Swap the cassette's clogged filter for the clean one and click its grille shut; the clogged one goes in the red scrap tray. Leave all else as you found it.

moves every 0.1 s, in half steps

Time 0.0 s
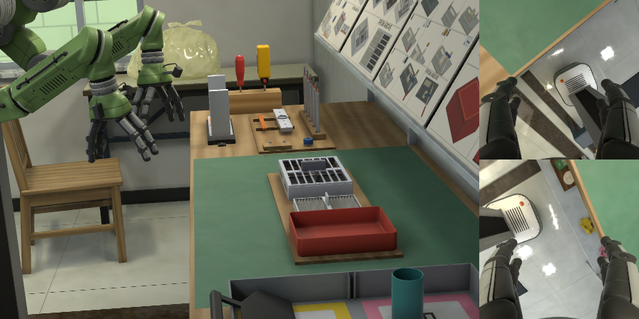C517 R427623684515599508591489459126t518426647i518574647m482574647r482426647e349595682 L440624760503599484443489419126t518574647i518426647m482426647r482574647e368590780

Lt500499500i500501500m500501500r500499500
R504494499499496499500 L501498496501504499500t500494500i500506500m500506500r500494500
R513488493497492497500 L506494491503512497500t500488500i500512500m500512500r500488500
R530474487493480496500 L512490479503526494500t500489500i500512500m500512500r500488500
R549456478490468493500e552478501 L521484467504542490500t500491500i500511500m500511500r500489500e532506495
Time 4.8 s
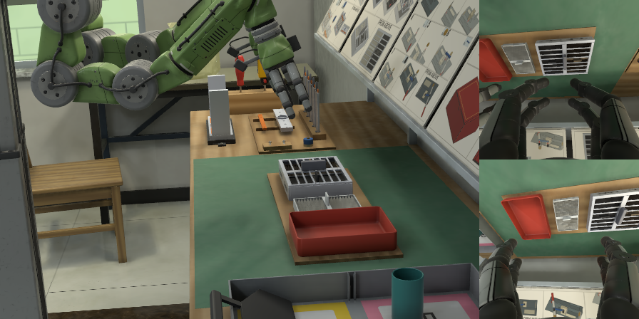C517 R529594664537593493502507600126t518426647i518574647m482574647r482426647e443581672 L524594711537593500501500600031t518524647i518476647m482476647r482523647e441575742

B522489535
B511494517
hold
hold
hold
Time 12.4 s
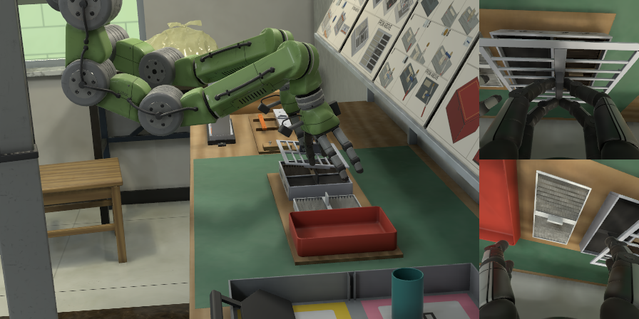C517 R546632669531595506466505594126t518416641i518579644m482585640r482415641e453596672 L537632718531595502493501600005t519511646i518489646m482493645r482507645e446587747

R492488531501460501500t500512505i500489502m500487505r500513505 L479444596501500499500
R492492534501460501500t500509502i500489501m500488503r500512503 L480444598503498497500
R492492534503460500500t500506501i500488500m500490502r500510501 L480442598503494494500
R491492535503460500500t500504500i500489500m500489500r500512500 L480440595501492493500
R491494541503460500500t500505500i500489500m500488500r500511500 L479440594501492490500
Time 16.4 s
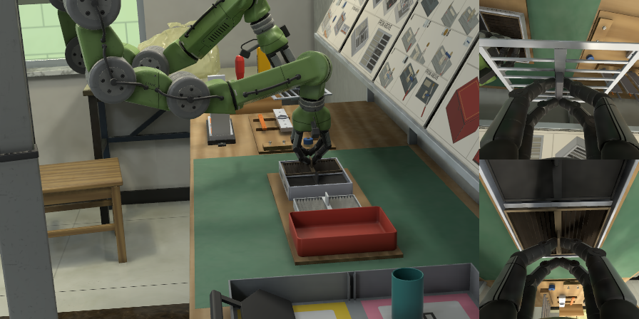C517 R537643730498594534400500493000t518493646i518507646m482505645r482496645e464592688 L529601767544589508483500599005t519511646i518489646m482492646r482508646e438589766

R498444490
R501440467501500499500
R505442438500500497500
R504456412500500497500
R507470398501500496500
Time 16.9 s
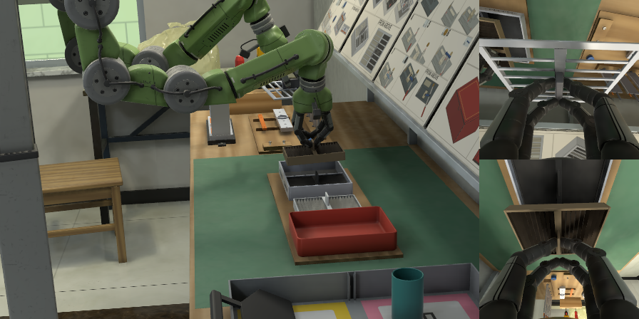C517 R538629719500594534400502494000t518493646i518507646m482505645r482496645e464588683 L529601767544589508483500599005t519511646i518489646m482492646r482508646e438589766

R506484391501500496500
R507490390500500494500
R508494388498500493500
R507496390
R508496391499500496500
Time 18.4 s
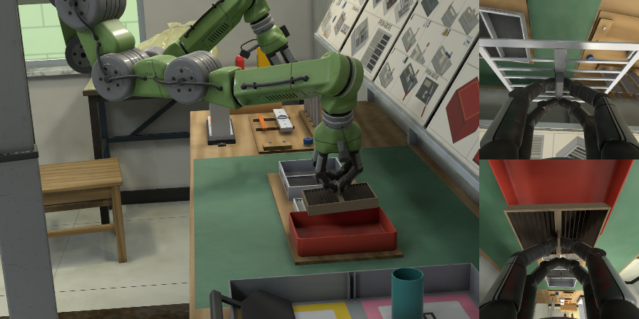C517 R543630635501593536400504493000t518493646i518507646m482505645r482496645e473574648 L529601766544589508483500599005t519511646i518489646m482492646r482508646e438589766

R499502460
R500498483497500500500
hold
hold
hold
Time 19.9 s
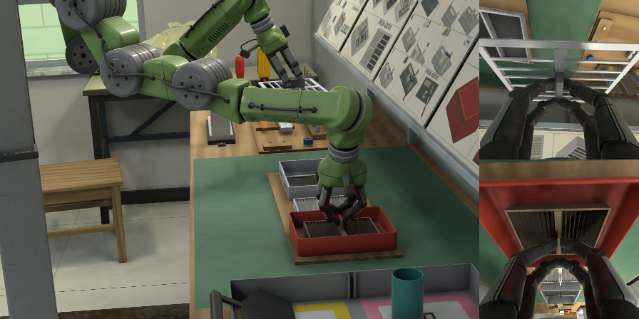C517 R544645630497594534400500493000t518493646i518507646m482506645r482495645e477577644 L529601766544589508483499599005t519511645i518490646m482492646r482508646e438589766

Rt500499500i500501500m500501500
Rt500498500i500501500m500501500r500499500
Rt500498500i500502500m500502500r500498500
Rt500494500i500506500m500506500r500493500
Rt500490500i500512499m500511500r500489500
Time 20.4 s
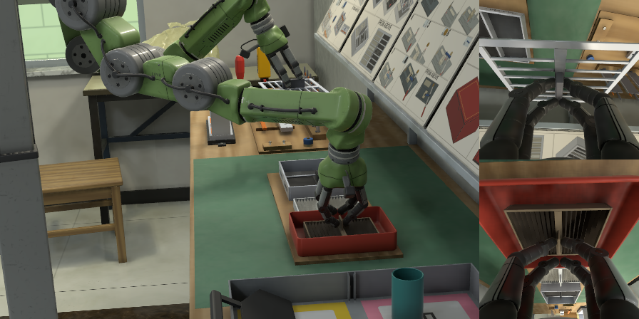C517 R544646630498594534400500493004t518490646i518510647m482509646r482492646e477578644 L529601766544589508483499599005t519511645i518490646m482492646r482508646e438589766

Ri500509500r500489501
Rt500495501m500507501
R496496501
R496486501
R497474503
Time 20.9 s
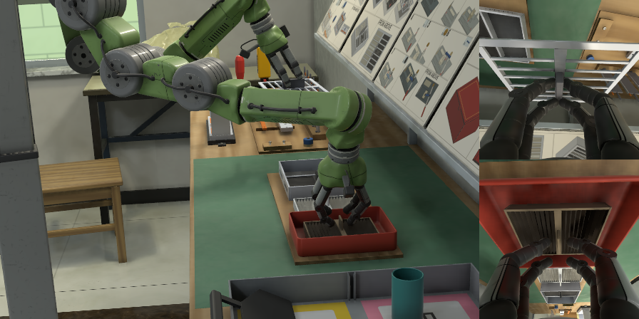C517 R544645630498594534400500493023t518480647i518519646m482519647r482481647e477577644 L529601766544589508483499599005t519511645i518490646m482492646r482508646e438589766

R496462513500500497500
R493454527500500494500
R489452557500500492500
R488458581500500492500
R487474596499500496500
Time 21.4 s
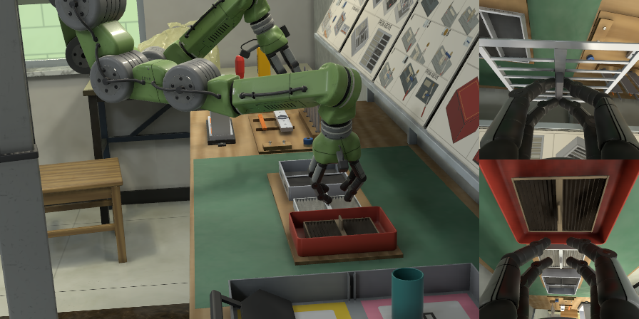C517 R543636637502594533400505493023t518480647i518519646m482519647r482481647e470579651 L529601766544589508483499599005t519511645i518490646m482492646r482508646e438589766

R487490602
R489502603499500504500
R490508596497500506500
R491518581497500506500
R492528560500500506500
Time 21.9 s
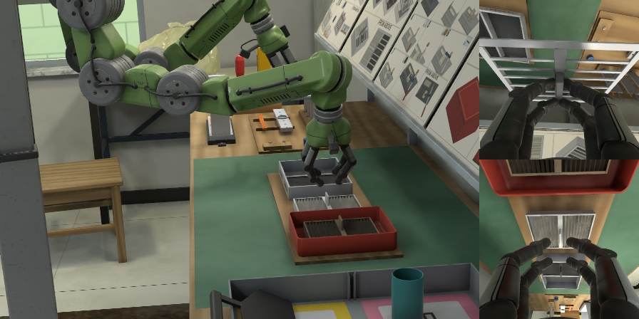C517 R541636664501595530400503494023t518480647i518519646m482519647r482481647e466585663 L529601766544589508483499599005t519511645i518490646m482492646r482508646e438589766

R493528538500500506500
R495522523
R496512510
hold
R497498500500500500500
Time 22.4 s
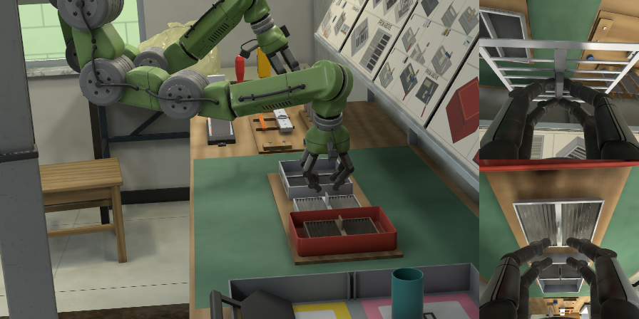C517 R541641669498595530400500494023t518480647i518519646m482519647r482481647e466587665 L529601766544589508483499599005t519511645i518490646m482492646r482508646e438589766

hold
Rt500504500i500498500m500497500r500503500
R497504500t500506500i500495500m500495500r500505500
R497510500t500506500m500495500r500505500
R497518497t500506500i500495500m500495500r500505500
R497520497t500506500i500495500m500495500r500505500
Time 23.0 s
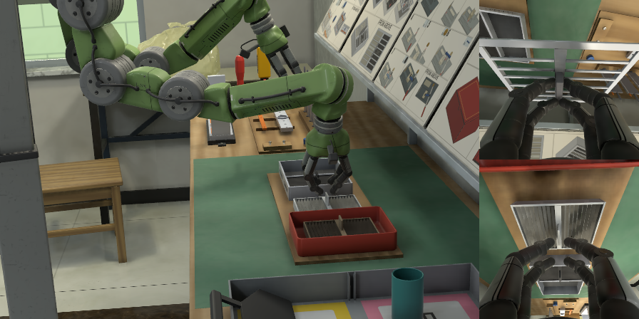C517 R541643669498595530400500494012t518487647i518515647m482514647r482486647e466588665 L529601766544589508483499599005t519511645i518490646m482492646r482508646e438589766

R496520499501500501500t500506500i500495500m500495500r500506500
R497514500t500506500i500495500m500494500r500506500
R497508500t500505500i500495500m500494500r500506500 Lr501475486
Rt500501500i500499500m500494500r500505500
Rt500506497i500492496m500493496r500507496
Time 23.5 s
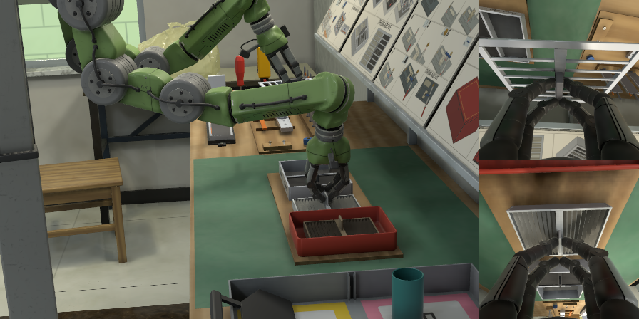C517 R541646669497595531400499494001t518493648i518510647m482507647r482493647e466589665 L529601766544589508483499599005t519511645i518490646m482492646r482508646e438589766

Rt500515492i500479489m500481489r500520489
Rt500523486i500468481m500471480r500530480
R499496501t500524485i500467479m500469479r500531479
R499484501i500467479r500531479
R499468501
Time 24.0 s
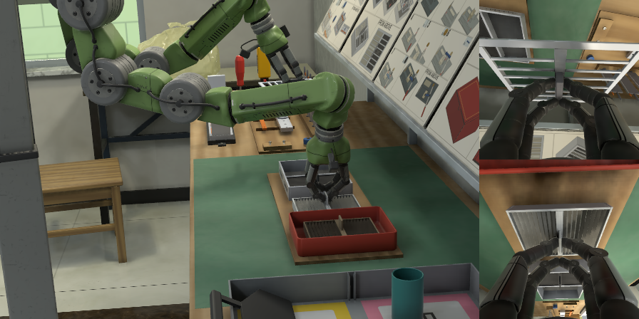C517 R541646669497595531400499494000t518495646i518509646m482505645r482495645e466589665 L529601766544589508483499599005t519511645i518490646m482492646r482508646e438589766

R497446503t500523486
R494430511499500499500
R492424540500500494500
R491430569501498493500
R489454595501498493500e482492536 Le503502500
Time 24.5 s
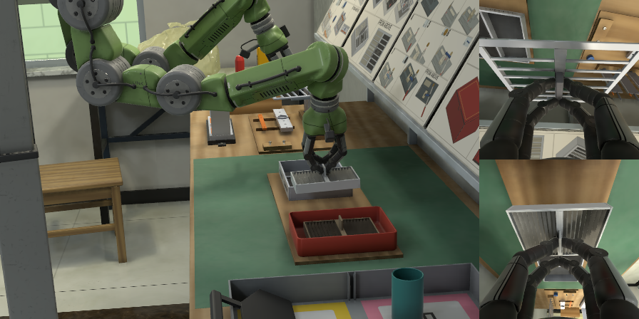C517 R540630676501595531400503493000t518495646i518509646m482505645r482495645e464585668 L529601766544589508483499599005t519511645i518490646m482492646r482508646e438589766

R487476608501500493500
R486492615
R487496613500500497500
R489502612500500500500
R489510609501500504500 Li501536475m501526485r501475486
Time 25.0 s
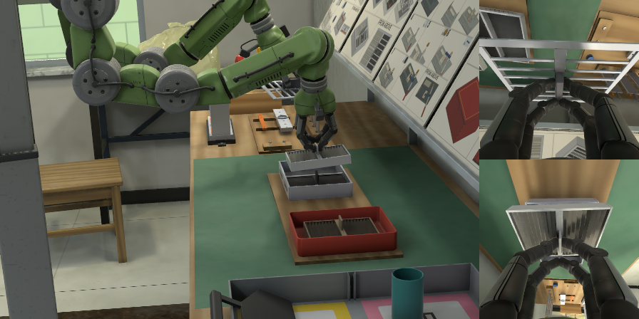C517 R539628704504595530400506493000t518495646i518509646m482505645r482495645e461587679 L529601766544589508483499599005t519511645i518490646m482492646r482508646e438589766

R490514599502500507500
R490518588500500506500
R491524575500500506500
R491526564
R492522548500500503500
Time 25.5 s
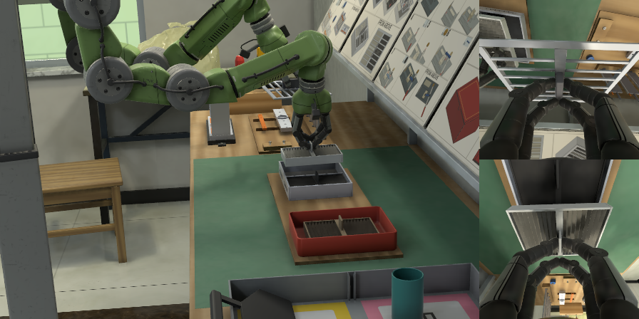C517 R537633725499595530400501493000t518495646i518509646m482505645r482495645e465588687 L529601767544589508483499599005t519511645i518490646m482492646r482508646e438589766

R495514534501500501500
R497506517
hold
hold
hold
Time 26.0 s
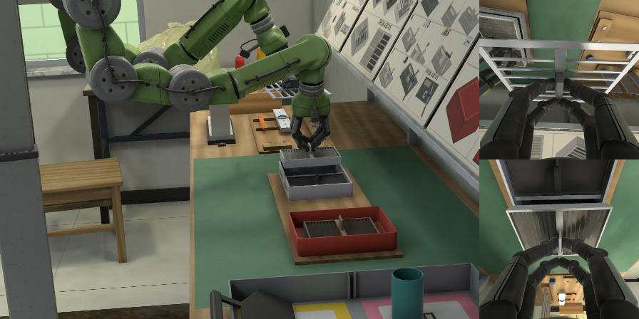C517 R537635731498595531400500493000t518495646i518509646m482505645r482495645e465589689 L529601767544589508483500599005t519511645i518490646m482492646r482508646e438589766

hold
R499504499
R499510499499502501500
R499516499
R497516500500500500500
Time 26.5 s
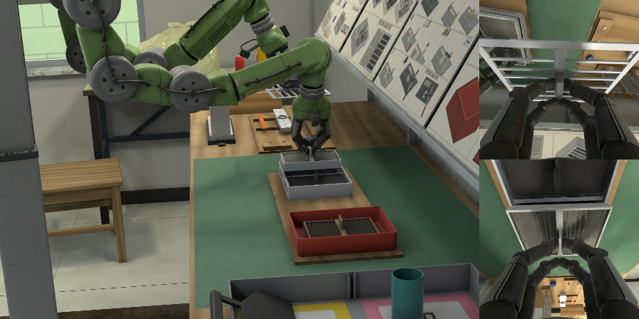C517 R537638730497595530400499494000t518495646i518509646m482505645r482495645e466589689 L529601767544589508483500599005t519511645i518490646m482492646r482508646e438589766

R497518500
R497516500
R497520500
R497522500
R497522500
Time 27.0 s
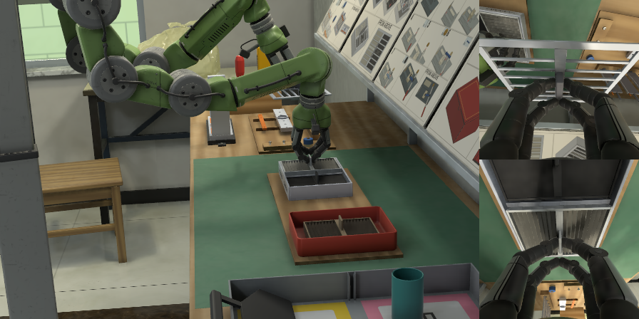C517 R537644731497595531400499494000t518495646i518509646m482505645r482495645e465591689 L529601767544589508483500599005t519511645i518490646m482492646r482508646e438589766

R497518500
R497510500
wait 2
Rt500517491i500473485m500476486r500524486
Rt500506497i500490496m500491496r500509496
Rt500499500i500501500m500501500r500499500
Rt500499500i500501500m500501500r500499500
Rt500499500i500502500m500501500r500499500
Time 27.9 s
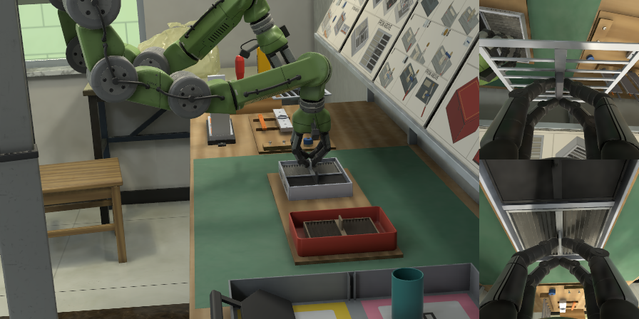C517 R537646731497595531400499494002t518493647i518511646m482507646r482493646e465592689 L529601767544589508483500599005t519511645i518490646m482492646r482508646e438589766

Rt500498499m500502499r500498499
Rt500494500i500505500m500505500r500495500
Rt500490500i500508500m500508500r500491500
Rt500492500i500507500m500508501r500492501
Rt500496500i500503500r500494501
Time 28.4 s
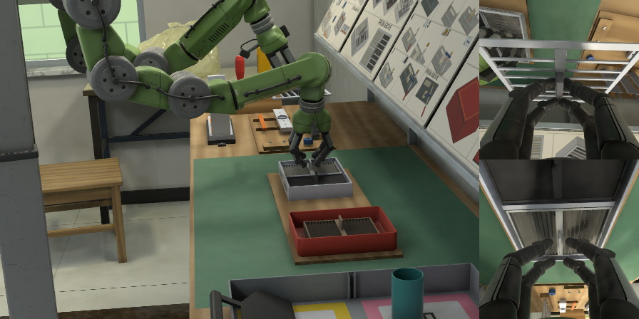C517 R537646731497595531400499494019t518483646i518518646m482515646r482485646e465592689 L529601767544589508483500599005t519511645i518490646m482492646r482508646e438589766

Rt500498500i500501500m500504500r500496500
R499486499t500493500i500506500m500508500r500492500
R500470497t500488500i500511500m500513500r500487500
R501452484t500484500i500516500m500517500r500483500
R501440465t500483500i500518500m500518500r500482500 L499498499
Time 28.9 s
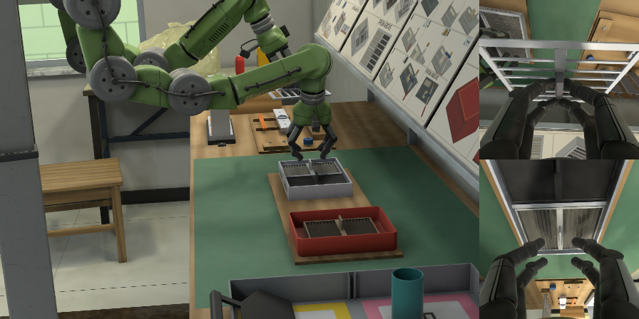C517 R538639729498595531400500494046t518468647i518531647m482531646r482469647e465591688 L529601767544589508483500599005t519511645i518490646m482492646r482508646e438589766

R501436436t500482500i500518500m500519500r500482500 L498502487
R502438412500500500500t500482500i500519500m500519500r500482500 L501506473
R497450397499500496500t500482500i500519500m500519500r500481500 L505514446
R491460388498500493500 L509520422
R483474386497500489500 L513526404
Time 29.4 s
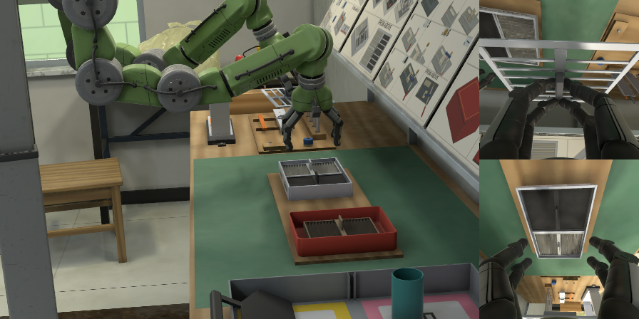C517 R537626705502595531400504494097t518443647i518557647m482556647r482444647e462587680 L531605754544590508483499599005t519511645i518490646m482492646r482508646e438590761

R479480384497500486500 L514528397
R474484386496500485500 L513534395499502499500
R474484386496500485500 L511540397499504499500
R474486389496500485500 L513550404499508499500
R474486389496500485500 L512558411499510499500
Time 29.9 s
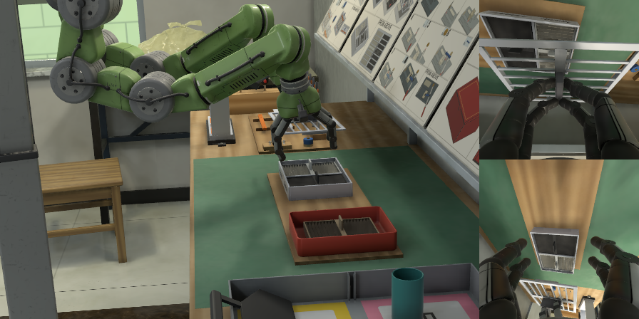C517 R530622676516595528402518494099t518442647i518558647m482558646r482442647e450589671 L534616728544590507486499599005t519511645i518490646m482492646r482508646e440589750

R476486393496500485500 L510566418499512499500
R479488404497500486500 L508568429499512499500
R483492428497500492500 L505564452
R489494453497500494500 L501558473497504497500
R494496480 L500546489i501536475m501525486r501475487
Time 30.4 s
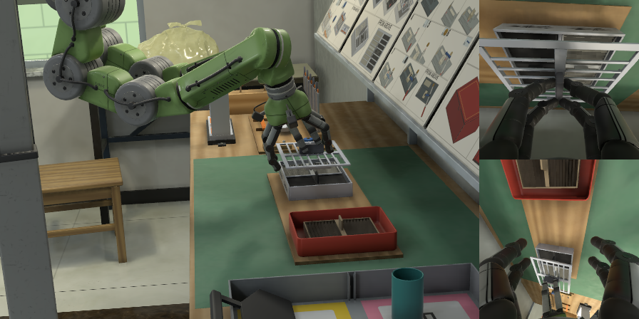C517 R527620657525593526404527494099t518442647i518558647m482558646r482442647e444589666 L536631714544590504492500600005t519511645i518490646m482492646r482508646e440592745

L499534499499502499500
R496498501 L497518503
hold
hold
hold
hold
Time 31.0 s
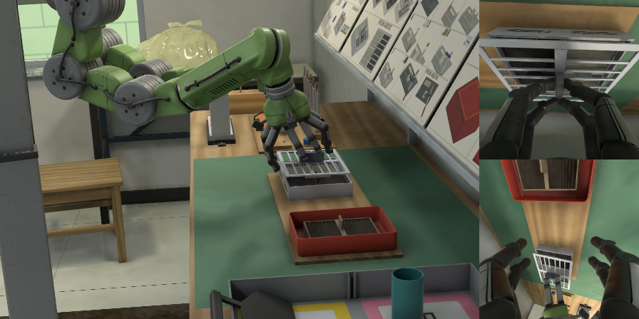C517 R526620656525593526404527494099t518442647i518558647m482558646r482442647e443589666 L536636713545589503493500600005t518511645i518490646m482492646r482508646e439594745

L501504501501500499500
L503510503503500497500
L501516501
L500516500
L499516501
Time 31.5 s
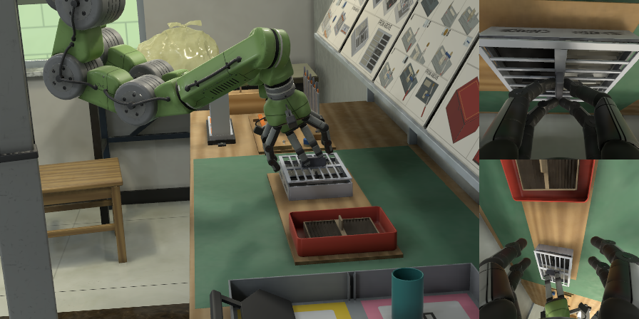C517 R526620656525593526404527494099t518442647i518558647m482558646r482442647e443589666 L537640713546589504493499600005t518511645i518490646m482492646r482508646e439594745

L499516501
L497520503
L496520501i501536475m501525485r501475486
L496526501500500500500
L496532501
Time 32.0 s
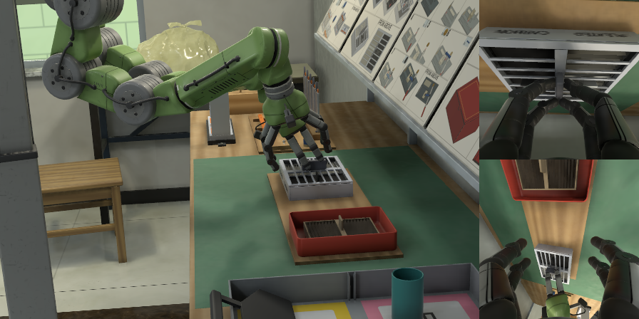C517 R526619656525593526404527494099t518442647i518558647m482558646r482442647e443589666 L537642713548588504493500600005t518511645i518490646m482493646r482508646e439595745

L496532501500500503500t500478488i500532480m500530480r500470480
hold
L497524503
L497514503
L497504503
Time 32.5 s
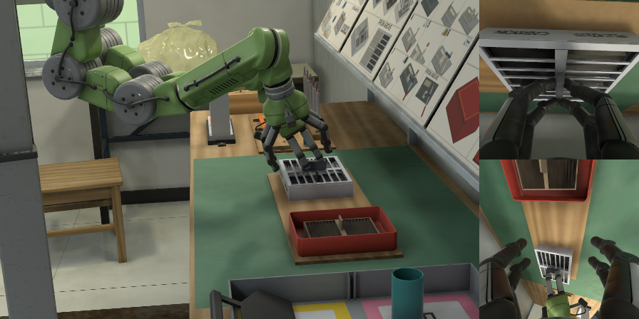C517 R526620656525593526404527494099t518442647i518558647m482558646r482442647e444589666 L537642713547588504493500600005t518511645i518490645m482493646r482508646e439595745

Re496486501 L496492501e501502501
L496484501e504504499
L496478501e506500497
L496480501e506496497
Le504496499
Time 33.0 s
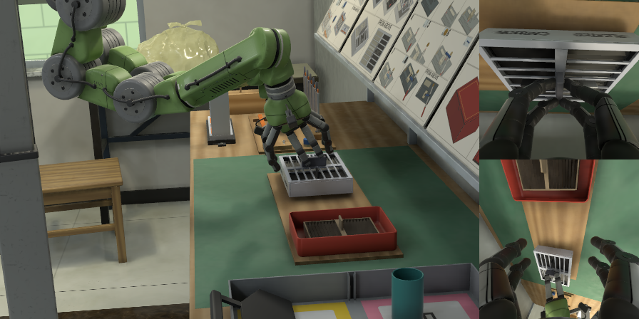C517 R526620656525593526404527494099t518442647i518558647m482558646r482442647e443588666 L537639713546589504493499600005t518511645i518490646m482493646r482508646e439595745

hold
hold
L499502501
L497506503
L496508501
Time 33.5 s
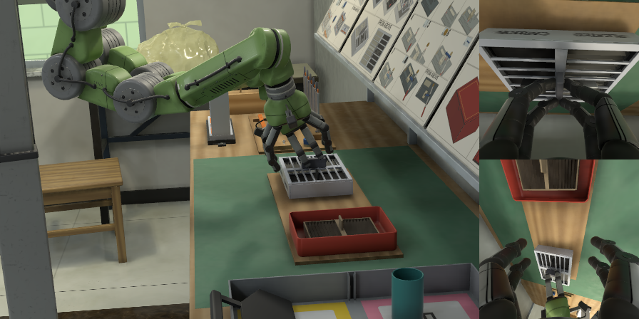C517 R527620656525593526404527494099t518442647i518558647m482558646r482442647e443588666 L537640713546589504493499600005t518511645i518490646m482493646r482508646e439596745

L496508501t500483492i500525486m500523486r500476486
Lt500494497i500509496m500508496r500491496
Lt500501500i500499500m500499500r500501500
Lt500501500i500499500m500498500r500502500
Lt500501500i500499500m500497500r500503500
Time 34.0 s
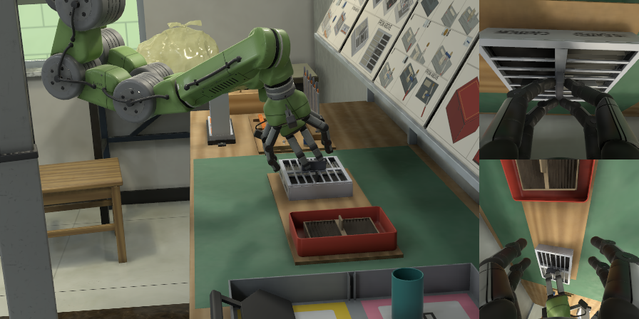C517 R526620656525593526404527494099t518442647i518558647m482558646r482442647e443588666 L537641713546589504493500600010t518514646i518488646m482492646r482509646e439596745

Lt500502499i500499499m500497500r500503500
Lt500506500i500494500m500492501r500508501
Lt500506500i500494500m500491500r500508500
Lt500504501m500492501r500507501
Lt500500501r500504500
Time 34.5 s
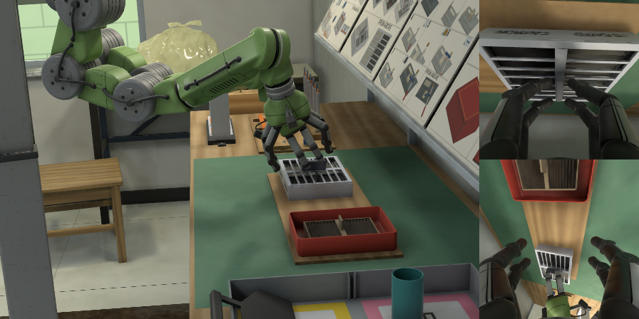C517 R526620656525593526404527494099t518442647i518558647m482558646r482442647e443588666 L537641713546588504493499600022t518520646i518482646m482482646r482518646e439596745

Lt500503501i500495501m500495501r500505501
L499488501t500508500i500490500m500490500r500510500
L497474503t500514500i500486500m500486500r500514500
L493454504t500517500i500483500m500483500r500517500
L487442510500500503500t500517500i500482500m500482500r500518500
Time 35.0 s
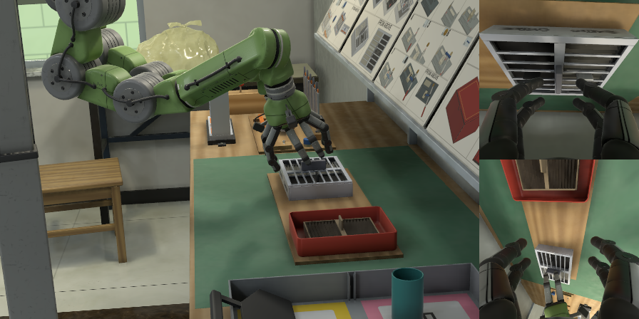C517 R526620656525593526404527494099t518442647i518558647m482558646r482442647e443588666 L536635714546589504493500600055t518536647i518465647m482465647r482535647e439595745

L475430520499500504500t500517500i500481500m500481500r500519500
L461426534499500507500t500517500i500481500m500481500r500519500
L455430540499500510500t500517500i500481500m500481500r500519500
L457434539499500510500t500516500i500482500m500482499r500518499
L468452530500500508500t500518499i500482499m500482499r500518499
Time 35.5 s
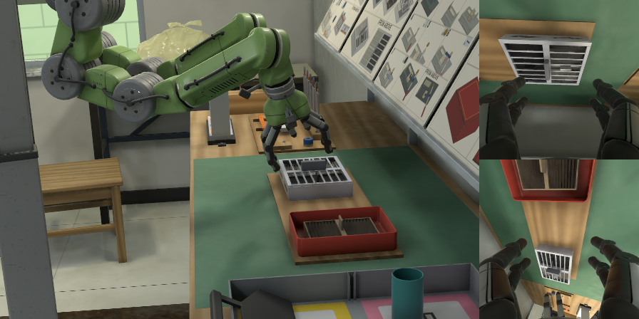C517 R526620656525593526404527494099t518442647i518558647m482558646r482442647e443588666 L528620721542591502493500600105t518561647i518439647m482439647r482561647e437593749

L478470520500500506500t500512500i500487499m500487499r500513499
L487486510t500507500i500493500
Lt500503500m500498500r500502500
hold
L499498501
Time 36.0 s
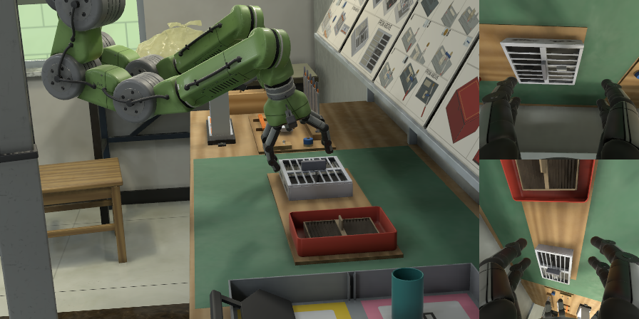C517 R526620656525593526404527494099t518442647i518558647m482558646r482442647e443588666 L526616724539592503493500600126t518574646i518426647m482426646r482574646e437592750

hold
Lt500499500
hold
hold
hold
